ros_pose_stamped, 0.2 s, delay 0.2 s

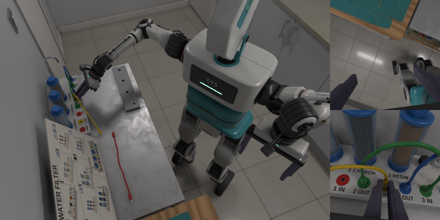R 400 -624 906, 61 -36 -71, -51 -86 -1, 11. L 326 296 1228, 0 0 -100, 0 -100 0, 128. Base. Camera 770 267 1962, -46 -36 -81, -63 78 0
right_pose: {position: {x: 0.3995, y: -0.6236, z: 0.9058}, orientation: {x: 0.891, y: -0.248, z: 0.367, w: 0.099}}
right_gripper: {position: 0.0113}
left_pose: {position: {x: 0.3258, y: 0.2961, z: 1.2283}, orientation: {x: -1.000, y: 0.000, z: 0.000, w: 0.000}}
left_gripper: {position: 0.1280}
base: {forward: 0.0000, left: 0.0000, turn_left: 0.000}

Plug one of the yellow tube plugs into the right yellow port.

right_pose: {position: {x: 0.4005, y: -0.6234, z: 0.9087}, orientation: {x: 0.889, y: -0.247, z: 0.372, w: 0.101}}
right_gripper: {position: 0.0233}
left_pose: {position: {x: 0.3253, y: 0.2966, z: 1.2283}, orientation: {x: -1.000, y: 0.000, z: 0.000, w: 0.000}}
base: {forward: -0.0001, left: 0.0000, turn_left: 0.000}
